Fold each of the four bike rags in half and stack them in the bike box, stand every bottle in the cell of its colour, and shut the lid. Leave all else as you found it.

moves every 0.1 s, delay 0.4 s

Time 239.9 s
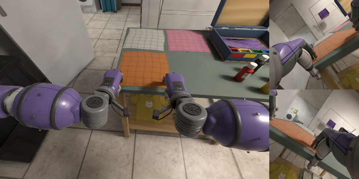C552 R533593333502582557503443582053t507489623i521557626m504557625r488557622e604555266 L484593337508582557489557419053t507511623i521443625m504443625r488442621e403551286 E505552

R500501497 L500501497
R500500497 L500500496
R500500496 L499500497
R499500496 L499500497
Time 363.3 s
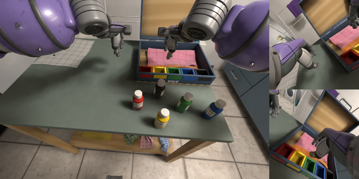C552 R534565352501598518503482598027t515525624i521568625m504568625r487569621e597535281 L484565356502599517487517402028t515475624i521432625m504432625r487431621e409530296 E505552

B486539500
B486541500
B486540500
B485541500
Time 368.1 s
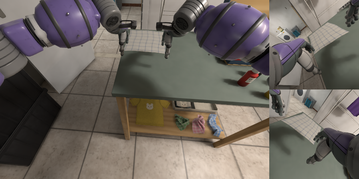C552 R537576376501600507504493600078t515500624i521593626m504593625r487594622e585538289 L488576381501600507486507401078t515500624i521407625m504407625r487406622e424533303 E505552

R502521518498500500500 L502522519498500501500
R501517510 L501518511
R500513505 L501513505
R500507502 L499507502
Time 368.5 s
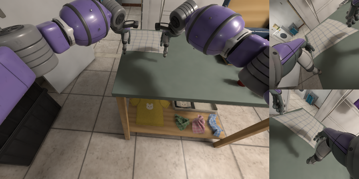C552 R539585388500600501503499600078t515500624i521594626m504593625r487594622e572538295 L489585395501600501486501401078t515500624i521407625m504407625r487406622e441535307 E505552

L500503501
hold
hold
R500501500 L500500500
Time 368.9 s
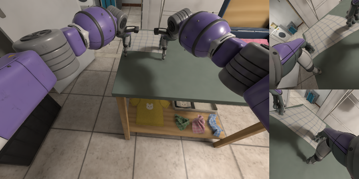C552 R539592392500600500503500600078t515500624i521594626m504593625r487594622e563540297 L490592399500600500486500401078t515500624i521407625m504407625r487406622e453537308 E505552

R500502500 L500501500
R500503500 L500502500
L500503500
R500501500
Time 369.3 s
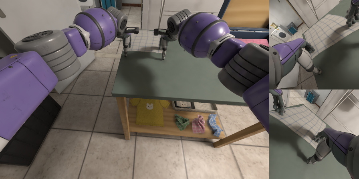C552 R539592392500600500503500600078t515500624i521594626m504593625r487594622e563540297 L490592399500600500486500401078t515500624i521407625m504407625r487406622e453538308 E505552

hold
hold
Rt500502500i500498500m500497500r500498500 Lt500497500i500503500m501503500r500503500
R500501499t500508500i500493500m500492500r500492500 L500501499t500492500i500505500m500505500r500508500
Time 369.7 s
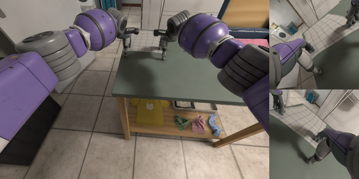C552 R539593392500600500503500600078t515500624i521594626m504593625r487594622e562540297 L490593399500600500486500401078t515500624i521407625m504407625r487406622e453538308 E505552

Rt500501500i500501500m500499500r500495500 Lt500495500i500505500m500506500r500505500
R500501498t500506500i500498500m500498500r500495500 L500501498t500495500i500505500r500505500
R500501498t500501500i500499500m500498500 Lt500496500i500506500m500505500r500504500
R500501498t500504500i500493500m500495500r500496500 L499501497t500496500m500505500
R500501497t500504500i500496500 L499501496t500497500m500505500
R500501495i500496500 L499501495m500505500
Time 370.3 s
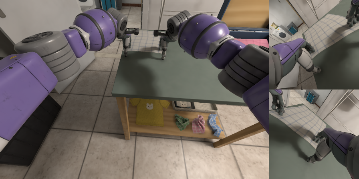C552 R539593392500600500503500600072t515504625i521591626m504591625r487588622e563541297 L490593399500600500486500401068t515494624i521412625m504409625r487412622e453538307 E505552

R500501495t500503500i500497500m500495500r500499500 L500501494t500498500m500501500r500504500
R500501495i500497500m500495500 L500501494t500492500i500506500m500502500
R500501495m500495500 L500501495t500499500i500501500m500500501r500501500
R500501495m500495500 L500501495t500495500i500504500m500503500r500502500
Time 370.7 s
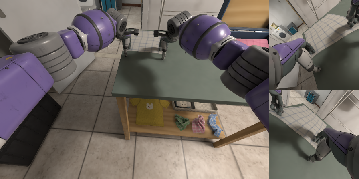C552 R539593391500600500503500600064t515509625i521586626m504590625r487584622e564541296 L489593397500600500486500401061t515490624i521415625m504413625r487416622e450539307 E505552

R500501495t500502500m500499500r500497500 L500501494t500504500i500501500m500504500r500497500
R500501495t501509500i500495500m500497500 L500501494
R500501495t500499500i500499500m500495500r500500499 L500501495m501505500
R500501495t500504500i500497500m500497500r500498500 L500501495m501505500
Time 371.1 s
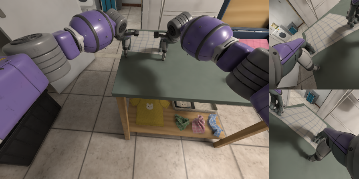C552 R539593389500600501503499600060t515511625i521584626m504588625r487584622e568542295 L489593395500600501486501401056t515486624i521416625m504413625r487419622e447539307 E505552

R500501495t500495500i500501500m500495500r500502500 L500501494
R500501495t500497500m500494500 L500501494
R500501495 L500501494m500504500
R500501495m501494500 L500501495
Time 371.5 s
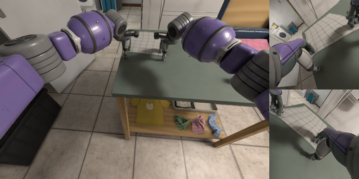C552 R539593387500600501503499600055t515514625i521582626m504587625r487582621e570542295 L489593393500600501486500401057t515489624i521417625m504415625r487417622e443539307 E505552

R500501495m501494500 L500501495
R500501495 L499501495m500504500
R500501495 L499501494e494497500
R500501495 L500501495
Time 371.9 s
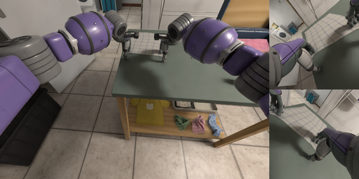C552 R539593385501600501503499600058t515511625i521583626m504585625r487583622e573543294 L489593391500600501486500401057t515489624i521417625m504417625r487416622e440540306 E505552

L500501497
R500501499
Rm499497500 L500501499
Rm499497499
